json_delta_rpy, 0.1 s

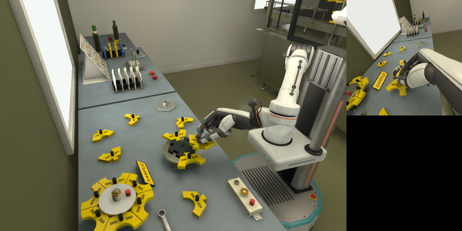R 631 258 148, 77 8 -63, 9 -100 -1, 0, tips 31 55 177, 31 84 176, 8 57 91, -14 53 83, -30 53 77. Camera 894 895 700, -19 -82 -55, -97 24 -3

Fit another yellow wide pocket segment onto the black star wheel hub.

{"arm": {"position": {"x": -3.0, "y": -22.2, "z": -0.6}, "rotation": {"roll": -0.1, "pitch": 0.1, "yaw": -2.1}}}
